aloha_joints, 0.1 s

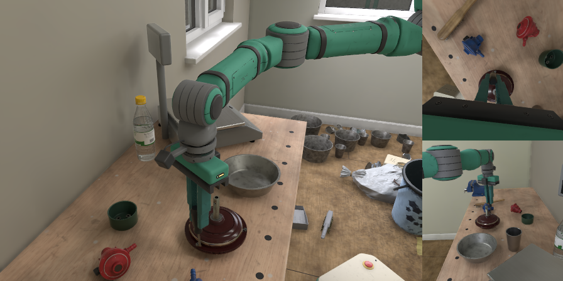R joints -67 89 -94 56 -89 86 22, 25 762 130, 0 0 -100, 98 18 0, 17. Camera -455 1011 637, 75 -43 -50, -50 -87 1
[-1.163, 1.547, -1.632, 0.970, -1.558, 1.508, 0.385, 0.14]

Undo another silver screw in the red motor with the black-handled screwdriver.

[-1.158, 1.547, -1.632, 0.978, -1.556, 1.509, 0.374, 0.06]
